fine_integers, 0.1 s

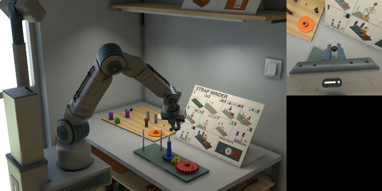R 534 -140 124, 44 27 -86, 52 -86 0, 17. Base. Camera -577 -1307 793, 59 75 -30, 79 -62 -1
53391,-13960,12429,-27883,-7747,-7748,1691,0,0,0

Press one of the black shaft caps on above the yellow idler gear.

49118,-19435,13139,-27913,-7909,-7702,0,11,-1,-2
